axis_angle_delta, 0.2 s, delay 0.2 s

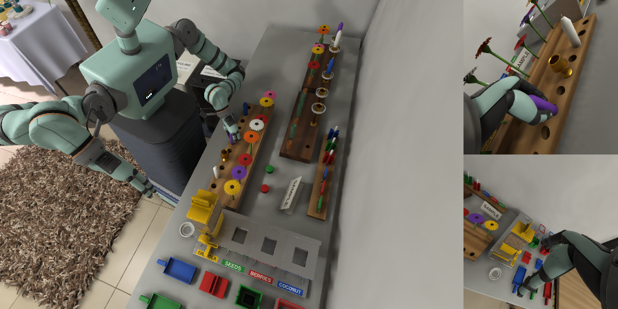R 429 -367 392, -2 6 -100, 100 -2 -2, 81, tips 13 -10 103, 18 89 104, 3 90 105. L 414 52 57, 0 0 -100, -95 32 0, 14, tips 13 -24 104, 18 -51 105, 3 -50 105. Base. Camera 793 -448 898, -34 43 -84, 85 53 -7

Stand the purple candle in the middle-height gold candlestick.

right position: 0.0 0.0 0.0; thumb: 0.0 0.0 0.0; index: 0.0 0.0 0.0
left position: 0.1 0.2 4.2; rotation: 0.45 0.87 0.20 0.1; gripper: 0.0; thumb: 0.2 -1.4 -0.4; index: 0.0 0.9 -0.3; middle: 0.0 0.3 -0.1
base: 0.0 0.0 0.0
